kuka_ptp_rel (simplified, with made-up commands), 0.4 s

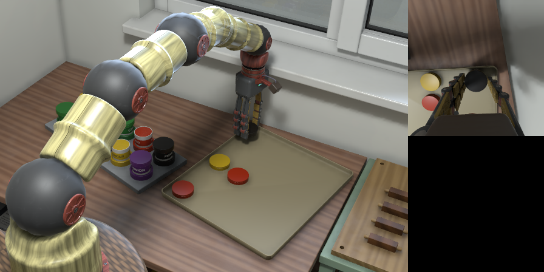R joints -16 65 14 41 0 60 -79, 814 218 56, -1 -1 -100, 100 8 -1, 57. Torso joints 282. Base. Camera -318 -705 1117, 57 56 -60, 71 -70 2

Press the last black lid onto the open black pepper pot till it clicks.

PTP_REL {A1 -4.69, A2 -12.32, A3 6.02, A4 11.95, A5 0.05, A6 -5.59, A7 4.69}
GRIP(47.8)
